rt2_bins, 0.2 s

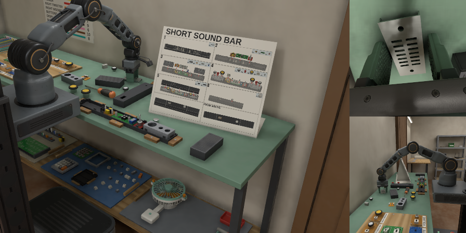R 619 27 14, 0 -1 -100, -92 -39 1, 51. Base. Camera -631 -1153 695, 72 52 -46, 60 -80 4

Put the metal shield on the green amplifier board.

0 128 128 128 128 128 128 226 128 128 128
